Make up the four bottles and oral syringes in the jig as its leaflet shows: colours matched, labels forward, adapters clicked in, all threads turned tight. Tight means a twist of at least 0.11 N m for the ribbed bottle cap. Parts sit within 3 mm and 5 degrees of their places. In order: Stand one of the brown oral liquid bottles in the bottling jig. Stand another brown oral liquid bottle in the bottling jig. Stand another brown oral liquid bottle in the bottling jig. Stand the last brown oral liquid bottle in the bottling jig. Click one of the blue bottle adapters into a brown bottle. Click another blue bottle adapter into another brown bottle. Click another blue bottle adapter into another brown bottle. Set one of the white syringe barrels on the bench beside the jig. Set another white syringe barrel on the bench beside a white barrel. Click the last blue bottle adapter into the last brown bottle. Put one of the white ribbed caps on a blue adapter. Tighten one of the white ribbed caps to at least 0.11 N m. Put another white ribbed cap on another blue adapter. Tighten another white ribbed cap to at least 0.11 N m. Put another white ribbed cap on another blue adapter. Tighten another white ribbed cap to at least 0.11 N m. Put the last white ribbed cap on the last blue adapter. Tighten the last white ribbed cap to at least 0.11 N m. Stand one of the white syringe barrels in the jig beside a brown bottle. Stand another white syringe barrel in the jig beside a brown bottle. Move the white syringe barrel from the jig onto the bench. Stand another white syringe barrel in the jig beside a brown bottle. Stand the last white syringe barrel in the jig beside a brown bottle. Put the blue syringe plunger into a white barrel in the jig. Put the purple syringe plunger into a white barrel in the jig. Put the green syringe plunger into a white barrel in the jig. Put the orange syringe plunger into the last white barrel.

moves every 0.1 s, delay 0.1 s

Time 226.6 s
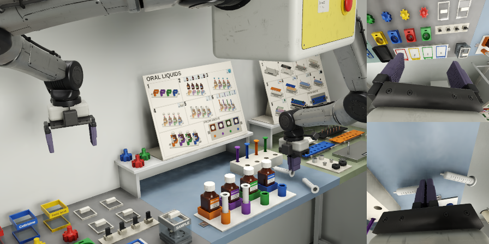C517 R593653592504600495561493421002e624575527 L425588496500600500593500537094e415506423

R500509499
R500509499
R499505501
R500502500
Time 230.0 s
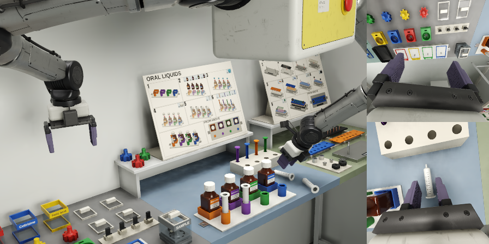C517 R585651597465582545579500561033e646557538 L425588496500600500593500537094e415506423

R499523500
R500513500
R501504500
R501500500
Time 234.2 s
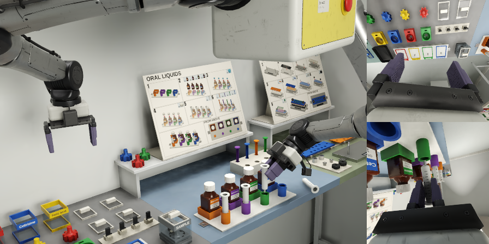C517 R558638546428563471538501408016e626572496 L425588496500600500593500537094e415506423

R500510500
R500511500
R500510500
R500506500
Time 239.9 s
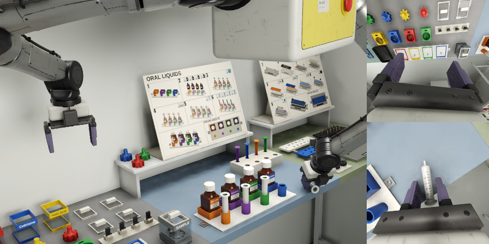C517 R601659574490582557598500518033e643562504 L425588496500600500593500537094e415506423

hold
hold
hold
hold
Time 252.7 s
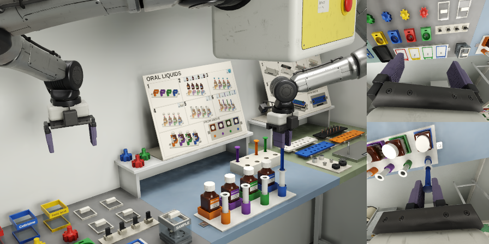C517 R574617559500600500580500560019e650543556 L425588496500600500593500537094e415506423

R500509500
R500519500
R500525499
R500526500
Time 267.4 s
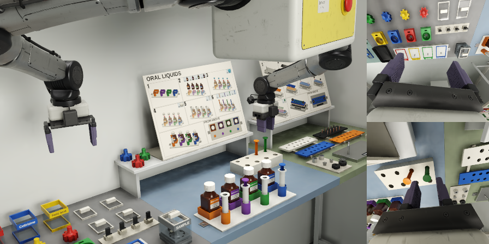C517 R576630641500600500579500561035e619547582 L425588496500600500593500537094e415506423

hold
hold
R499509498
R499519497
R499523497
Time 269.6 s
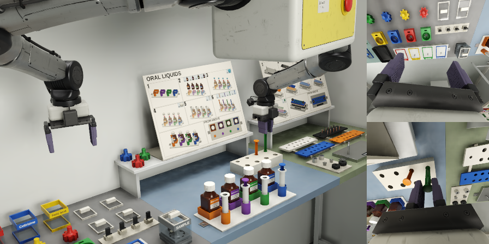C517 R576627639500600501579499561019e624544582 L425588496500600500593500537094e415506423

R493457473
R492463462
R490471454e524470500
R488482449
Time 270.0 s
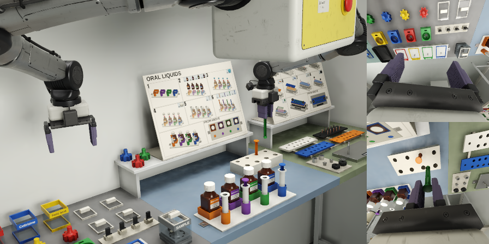C517 R573610626500600501579499561019e636531582 L425588496500600500593500537094e415506423

R487491446
R487498444
R487500444
R487500444
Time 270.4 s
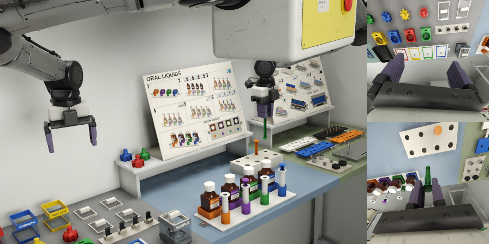C517 R569606606500600501579499561019e640528581 L425588496500600500593500537094e415506423

R487501444
R488501445
R487500445
R487500445
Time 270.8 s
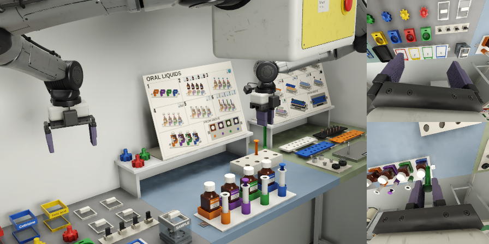C517 R564607582500600501579499561019e641534576 L425588496500600500593500537094e415506423

R487501445
R487503446499500500500
R488506449
R491515461
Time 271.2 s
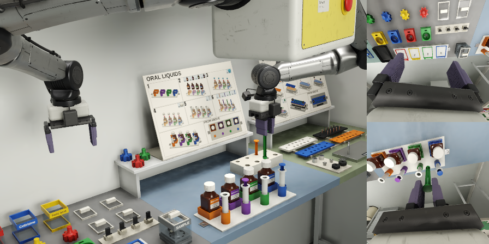C517 R559607555500600500579500561019e638550564 L425588496500600500593500537094e415506423

R495522475
R498516489
hold
hold
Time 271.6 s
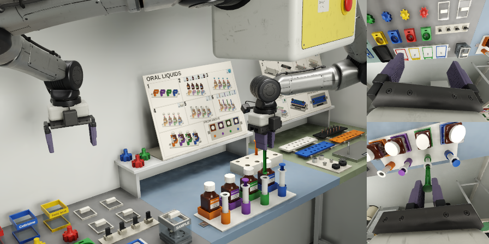C517 R557614546500600500579500561019e637555558 L425588496500600500593500537094e415506423

hold
R500500500
hold
R500502500
R500506500
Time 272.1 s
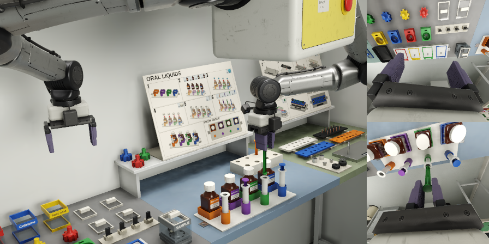C517 R557614546500600500579500561019e637555558 L425588496500600500593500537094e415506423

R500508499
R500508500
R500506500
hold
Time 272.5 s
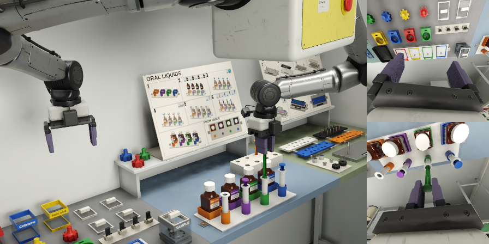C517 R557617546500600500579500561019e636556557 L425588496500600500593500537094e415506423

hold
hold
R500510500
R500519500
R500525500
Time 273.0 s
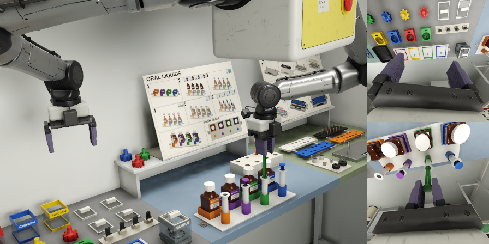C517 R557620546500600500579500561019e636557556 L425588496500600500593500537094e415506423

R500526500500500501500
R500526500
R501523500
R500518500
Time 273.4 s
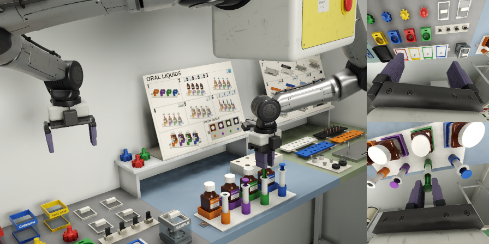C517 R557631546500600500579501561019e635560553 L425588496500600500593500537094e415506423

R500512500
R500506500
hold
R500501500
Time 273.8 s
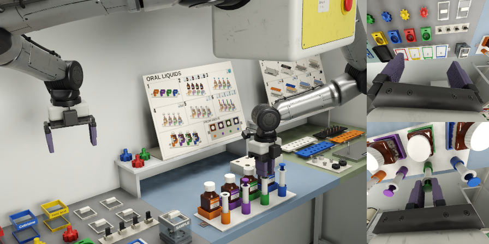C517 R557635546499600500579501561019e634561552 L425588496500600500593500537094e415506423

hold
R500500500
hold
hold
hold
R500500500500500500513
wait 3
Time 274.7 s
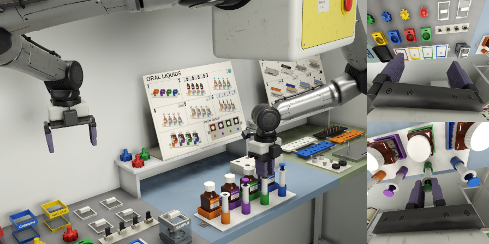C517 R557635546499600500579501561026e634561552 L425588496500600500593500537094e415506423

hold
hold
hold
hold
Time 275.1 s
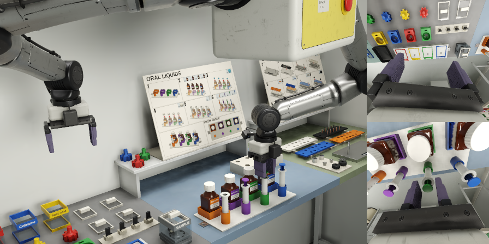C517 R557635546499600500579501561032e634561552 L425588496500600500593500537094e415506423

R501488508500500500503
R502477519
R505481537
R506493551
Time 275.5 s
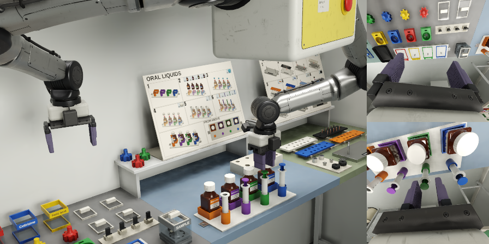C517 R558629554500600500579501561032e635556558 L425588496500600500593500537094e415506423

R507498558
R507498560
R507498559
R507498559
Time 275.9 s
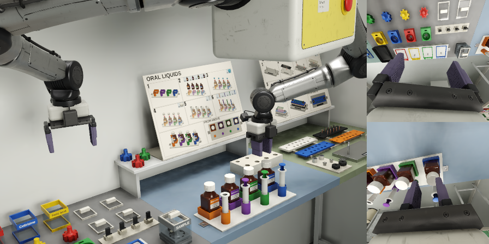C517 R560628579500600499579501561035e634549569 L425588496500600500593500537094e415506423

R507498558
R508498559
R507498559
R507498559
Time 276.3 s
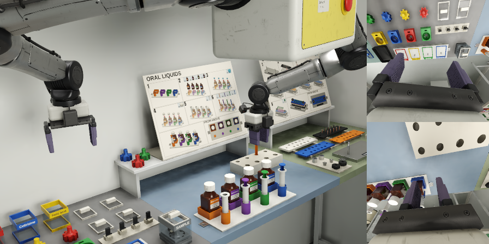C517 R563627604500600499579501561035e630545576 L425588496500600500593500537094e415506423

R507498558501500500500
R507499556
R506505546
R504511533
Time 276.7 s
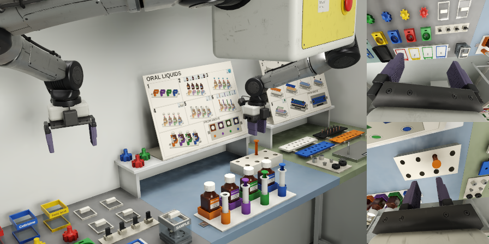C517 R565628628499600500579501561035e622546581 L425588496500600500593500537094e415506423

R502510515
R500504504
R500501500
hold
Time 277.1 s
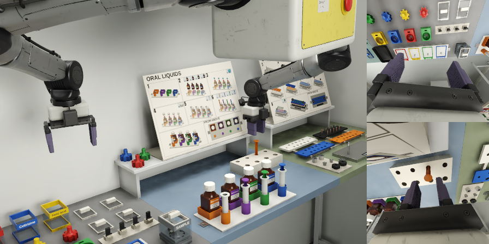C517 R565630632499600500579501561035e618548582 L425588496500600500593500537094e415506423

R500502500
R500510499
R500518499500500499500
R500522499
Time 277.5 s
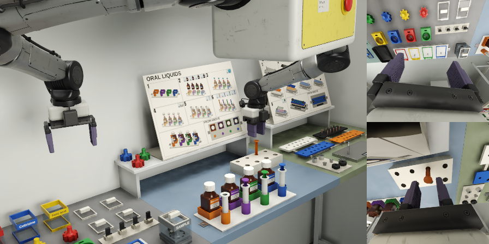C517 R565634632500600500579500561035e616550581 L425588496500600500593500537094e415506423

R500520500
R501512500
R500504500
hold
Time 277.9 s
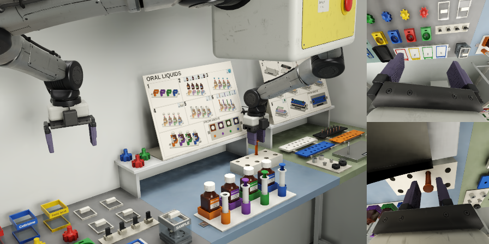C517 R565640632500600500579500561035e613553580 L425588496500600500593500537094e415506423

R500499501500500500465
hold
R500500500
hold
hold
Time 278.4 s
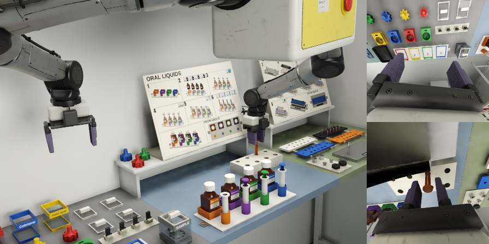C517 R565640632500600500579500561023e613553580 L425588496500600500593500537094e415506423

hold
hold
hold
R500486500
R500472500
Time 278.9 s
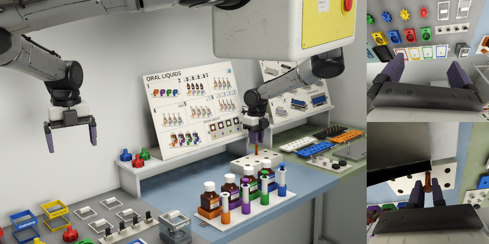C517 R565639632500600500579500561019e614552580 L425588496500600500593500537094e415506423

R499462498
R497460492500498501500
R493458483500496501500
R490457474499495500500
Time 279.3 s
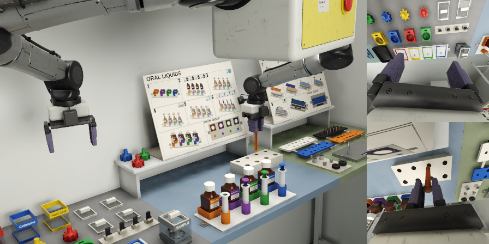C517 R564623630500600501578500563019e624543583 L425588496500600500593500537094e415506423

R485462464499494500500
R482471457500493500500
R480483451500493500500
R479491449499494500500
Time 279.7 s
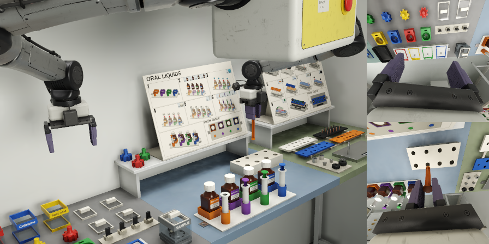C517 R558608614500600501572499569019e630536583 L425588496500600500593500537094e415506423

R478497447499494500500
R478500447499493500500
R479501447500493500500
R478500448500493500500
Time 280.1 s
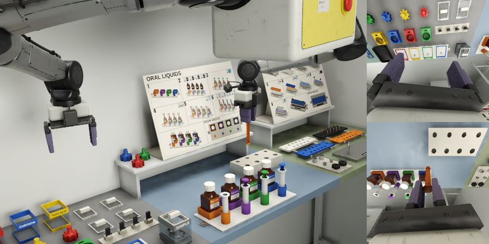C517 R550607591500600500565500576019e628543580 L425588496500600500593500537094e415506423

R478500448499494500500
R478500448499494500500
R479501447500493500500
R479501448500493500500
